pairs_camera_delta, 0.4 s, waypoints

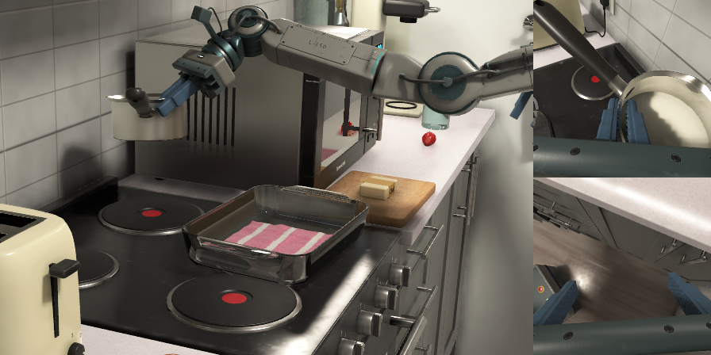R 638 -146 2186, -46 87 17, -15 -26 95, 110. L -175 -118 1487, -70 66 -29, -56 -25 79, 9. Camera 1451, 4 -96 -29

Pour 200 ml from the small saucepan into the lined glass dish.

R: position x=+1 y=-6 z=-2 rotation rx=+0.0 ry=+0.0 rz=+0.1 | L: position x=+1 y=-7 z=-2 rotation rx=+0.3 ry=+0.0 rz=+0.5 grip=-9
